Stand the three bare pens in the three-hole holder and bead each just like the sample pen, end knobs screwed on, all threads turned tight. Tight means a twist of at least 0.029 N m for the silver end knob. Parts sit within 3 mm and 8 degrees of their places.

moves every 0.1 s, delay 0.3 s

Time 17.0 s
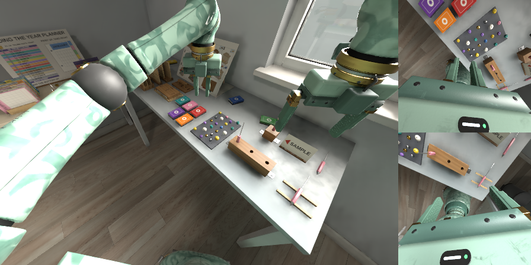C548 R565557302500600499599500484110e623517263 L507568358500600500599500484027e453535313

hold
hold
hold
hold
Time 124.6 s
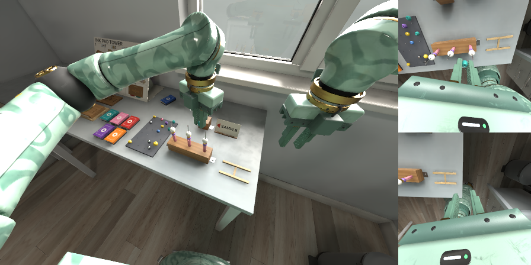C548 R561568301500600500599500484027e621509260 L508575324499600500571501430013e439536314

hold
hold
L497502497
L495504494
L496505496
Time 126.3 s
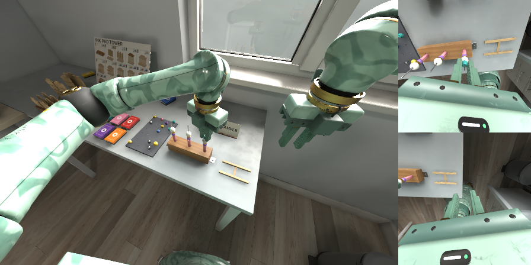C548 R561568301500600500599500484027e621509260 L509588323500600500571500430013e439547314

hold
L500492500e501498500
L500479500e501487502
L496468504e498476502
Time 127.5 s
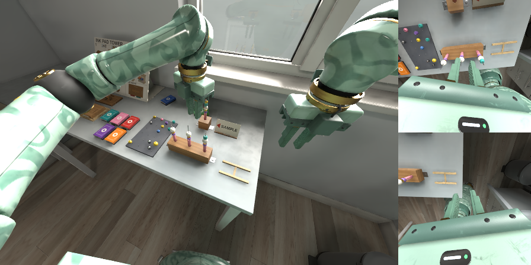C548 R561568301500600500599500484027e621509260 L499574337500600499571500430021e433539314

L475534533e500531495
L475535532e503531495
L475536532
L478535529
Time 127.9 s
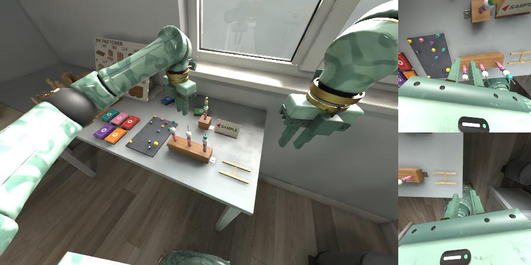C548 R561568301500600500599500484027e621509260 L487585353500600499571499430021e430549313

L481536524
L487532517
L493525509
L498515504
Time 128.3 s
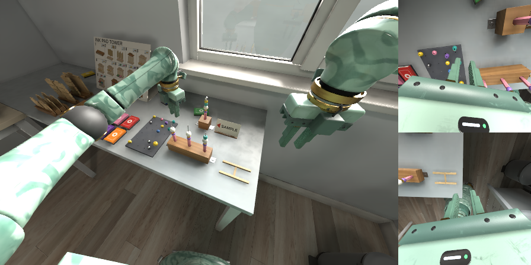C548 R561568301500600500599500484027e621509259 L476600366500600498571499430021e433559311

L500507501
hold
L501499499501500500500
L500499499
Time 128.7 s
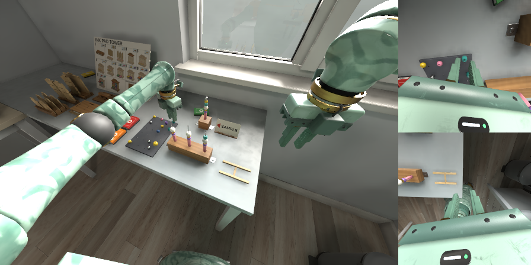C548 R561568301500600500599500484027e621509259 L473611371500600499571499430021e436563310

hold
L500503500
L500509500
L500511500
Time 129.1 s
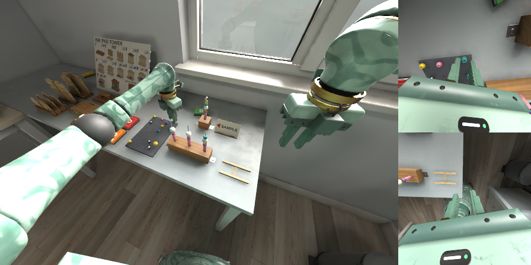C548 R561568301500600500599500484027e621509260 L473611371500600500571500430021e435563310

L500509500
L500506499
hold
hold
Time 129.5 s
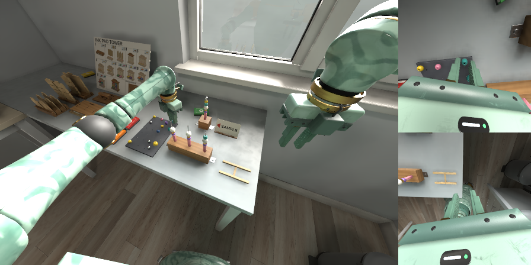C548 R561568301500600500599500484027e621509259 L473615371500600500571500430021e436565309

hold
L500499500500500500488
hold
hold
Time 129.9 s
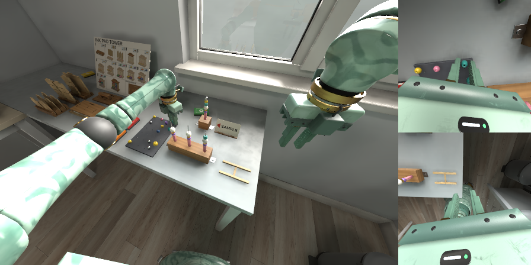C548 R561568301500600500599500484027e621509260 L473616371500600500571500430021e436565309

hold
L500492499
L501479498
L505468491
L511462480
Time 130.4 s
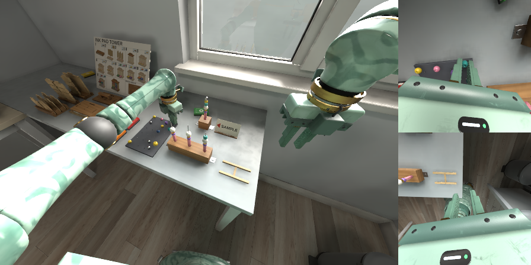C548 R561568301500600500599500484027e621509260 L473616371500600500571500430013e436565309

L515460472
L517460469
L518461468
L519462466
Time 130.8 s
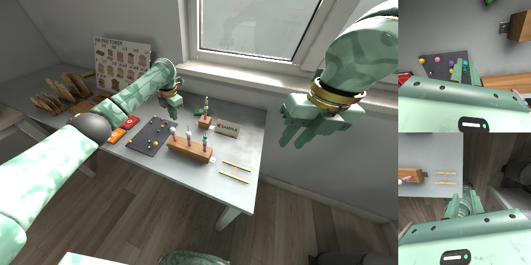C548 R561568301500600500599500484027e621509259 L475604367500600501571501430013e433562310

L520465464
L522467462
L523473461
L523481460
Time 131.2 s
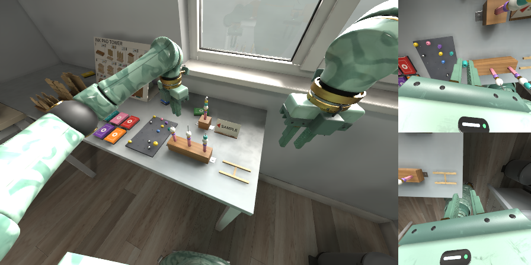C548 R561568301500600500599500484027e621509260 L483587354500600501571501430013e428553312

L519491466
L513500477e505499501
L508503487e504504500
hold
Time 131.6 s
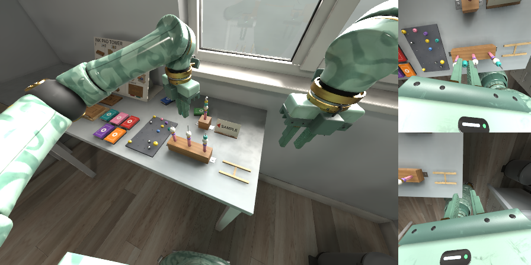C548 R561568301500600500599500484027e621509260 L493575336499600501571501430013e428540313

hold
hold
hold
L497502496
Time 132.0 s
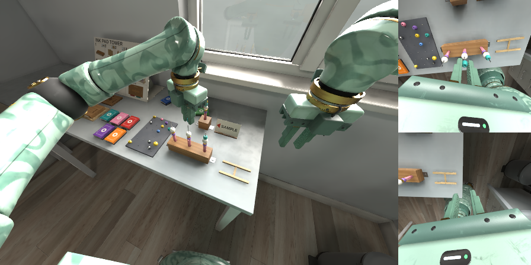C548 R561568301500600500599500484027e621509260 L496576332500600500571500430013e429542313

L495505493
L496506495
L499506499
L501511500
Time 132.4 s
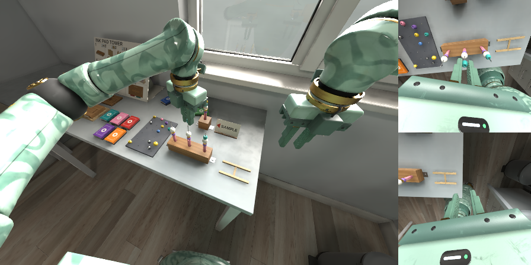C548 R561568301500600500599500484027e621509260 L495577331500600500571500430013e428542313

L501516500
L500519499
L499517498
L499510498
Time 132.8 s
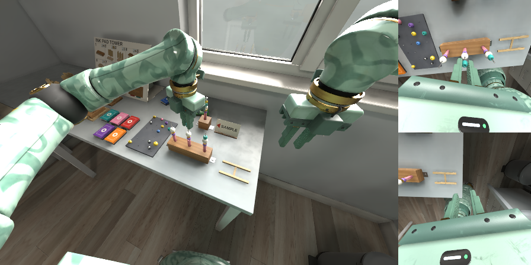C548 R561568301500600500599500484027e621509260 L494583330500600500571500430013e427546313

L500503499
hold
hold
L500499499500500500510
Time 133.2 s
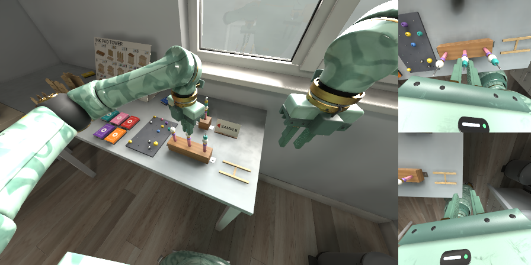C548 R561568301500600500599500484027e621509260 L494588330500600500571500430013e427550312

L500499499500500500508
L500498499
L500488500e501494501
L499475500e500484502
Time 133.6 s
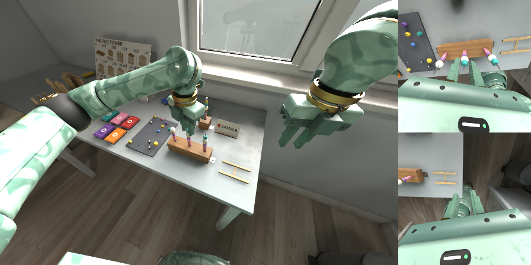C548 R561568301500600500599500484027e621509260 L494588330500600500571500430023e427550312

L495465504500498500500e497473502
L489463511500495500500e494470501
L480481522500490500500e491485499
L473504530500486500500
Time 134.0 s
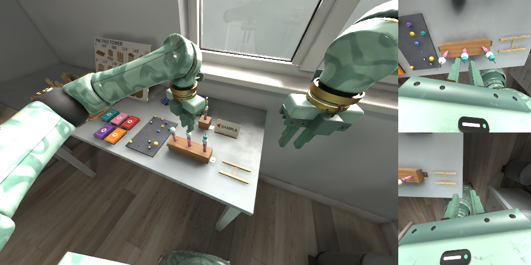C548 R561568301500600500599500484027e621509260 L493578331500600500572500431021e426543313

L472521531500485500500
L474530528500485500500
L477536525500486500500
L478539524501487500500e495530494
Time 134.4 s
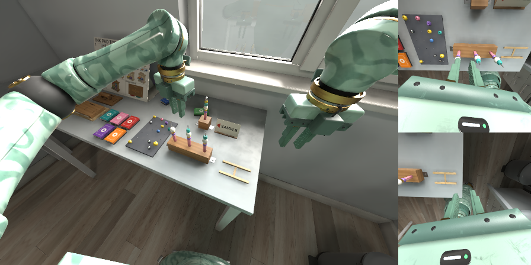C548 R561568301500600500599500484027e621509260 L484577342500600500583500445021e421542311

L479540523501487500500e497530494
L481540521501487500500e499527494
L484540517501489500500e501525494
L488537513501492500500
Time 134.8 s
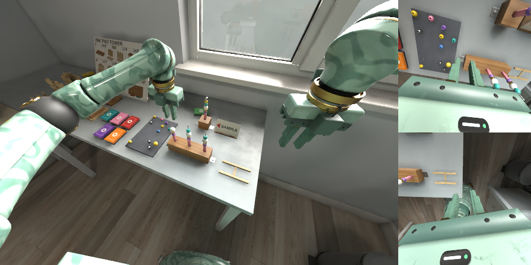C548 R561568301500600500599500484027e621509260 L474594353500600499593500463021e419553309

L493529508
L498520503501499500500
L500509500
L500503499
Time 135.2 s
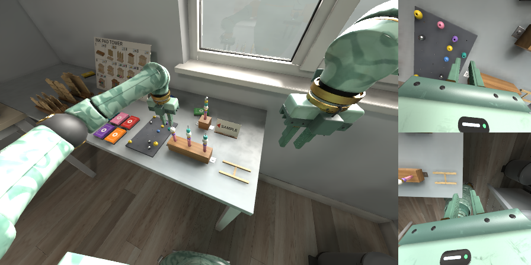C548 R561568301500600500599500484027e621509260 L469609359500600499597500475021e420562307

hold
hold
L500505500
L500510499
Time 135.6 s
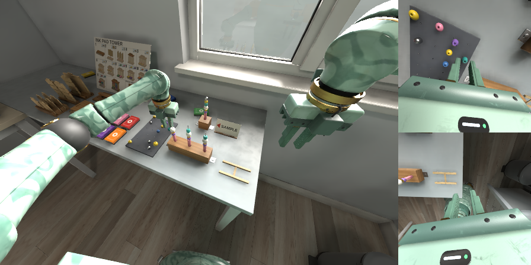C548 R561568301500600500599500484027e621509260 L469612359500600500597500475021e420564307

L500511499
L500508499
L500504500
hold
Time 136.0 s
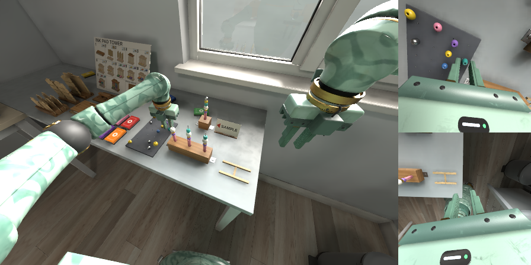C548 R561568301500600500599500484027e621509260 L469615359500600500597500475021e420565306

hold
L500499499500500500488
hold
hold
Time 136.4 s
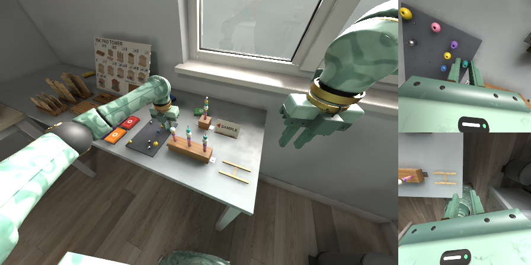C548 R561568301500600500599500484027e621509260 L469616359500600500597500475021e420566306

hold
L500498499
L500487499
L501475497
L504463492
L507457486
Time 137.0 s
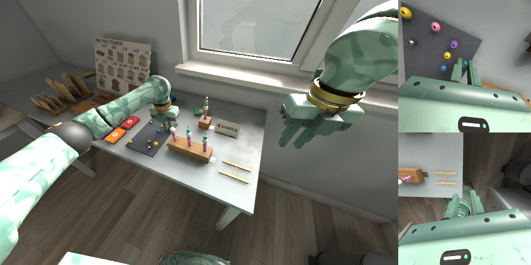C548 R561568301500600500599500484027e621509260 L469616359500600500597500475013e420566306

L509455481
L510454479
L511456477
L512458475
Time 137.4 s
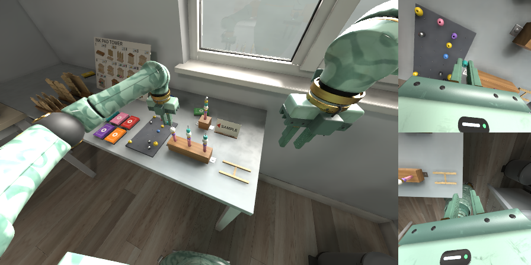C548 R561568301500600500599500484027e621509260 L470602356500600501597500475013e418558308

L513464473e500473503
L513471472e501478502
L511485478
L507498486
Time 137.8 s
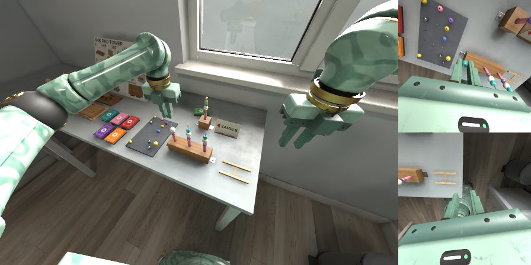C548 R561568301500600500599500484027e621509260 L476581345500600501597500475013e415542309

L504503493
L501501497
hold
hold
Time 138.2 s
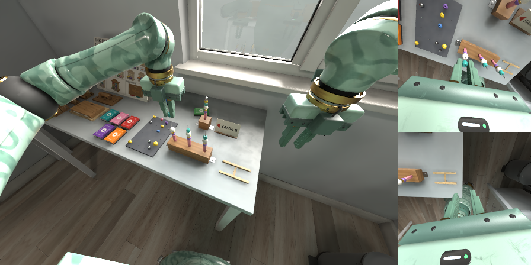C548 R561568301500600500599500484027e621509260 L479576338500600500597500475013e415539310

L500502495
L499504492
L499505495
L499506500
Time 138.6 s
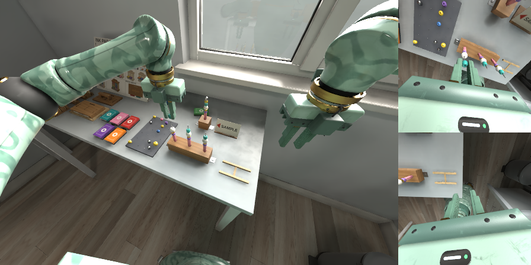C548 R561568301500600500599500484027e621509260 L479576337500600500597500475013e415540309

L500511502
L500516501
L500519500
L500517500
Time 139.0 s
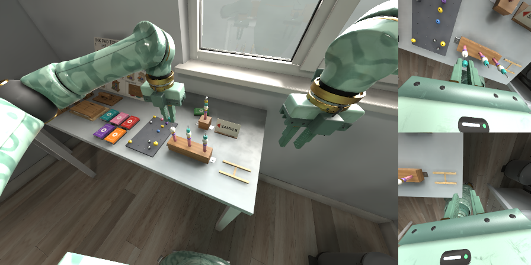C548 R561568301500600500599500484027e621509260 L479579335500600500597500475013e414542309

L500511500
hold
hold
hold
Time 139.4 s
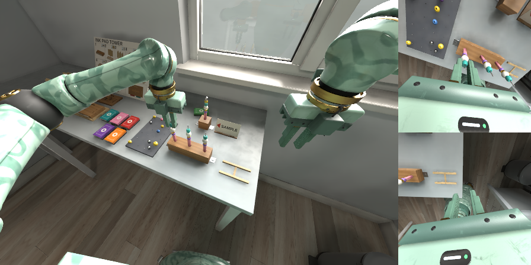C548 R561568301500600500599500484027e621509260 L479587336500600500597500475013e414547309

L500499500500500500510
L500499500500500500508
hold
hold
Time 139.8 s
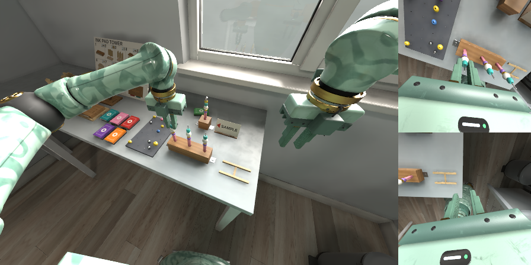C548 R561568301500600500599500484027e621509260 L479587336500600500597500475013e414547309

L500497499e501502500
L500485499
L499472500
L493465508
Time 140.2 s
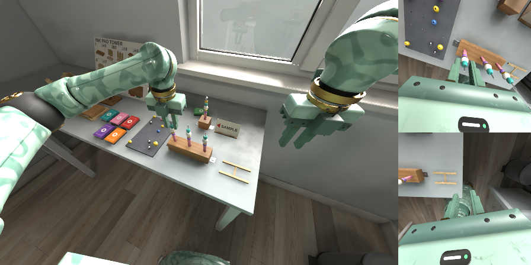C548 R561568301500600500599500484027e621509260 L479587336500600500597500475021e414547309

L486467518
L480490528
L477517533e499520499
L477535533e500533498
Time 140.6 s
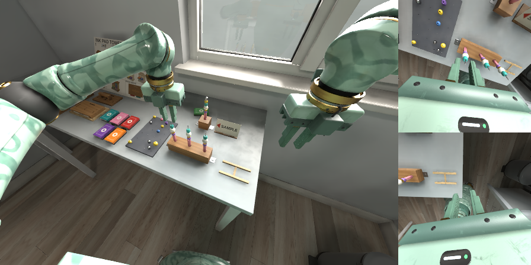C548 R561568301500600500599500484027e621509260 L477576339500600500597500475021e414538309

L479542530e502535497
L480545526
L482546524
L485546521
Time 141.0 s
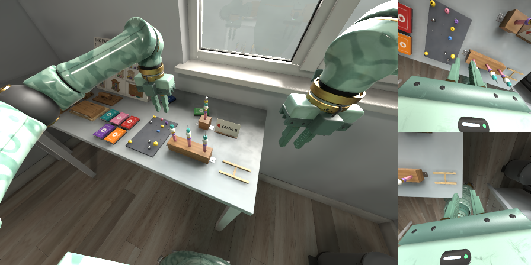C548 R561568301500600500599500484027e621509260 L469581351500600499597499475021e414545309

L488544517
L492535510
L497524504
L500512501
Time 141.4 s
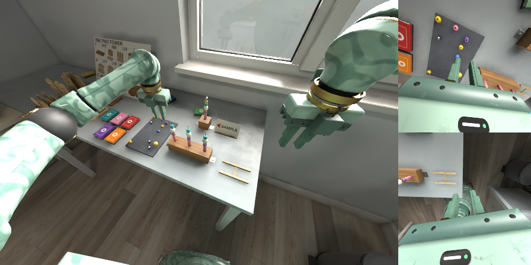C548 R561568301500600500599500484027e621509260 L462600361500600499597499475021e416558307

hold
L500500499
hold
L500501499
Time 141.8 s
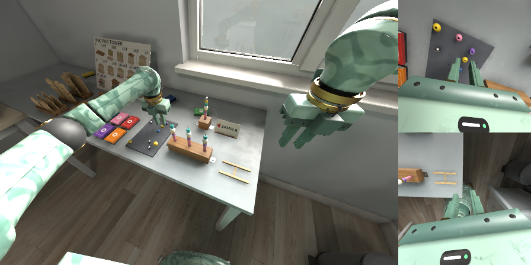C548 R561568301500600500599500484027e621509260 L460611364500600499597500475021e418563306

L500506499
L500511499
L500511499
L500508500
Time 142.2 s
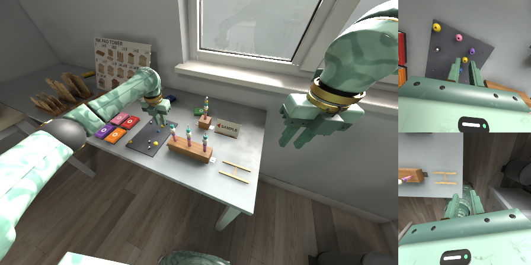C548 R561568301500600500599500484027e621509260 L460612364500600500597500475021e418564306

hold
hold
hold
L500500499500499500489
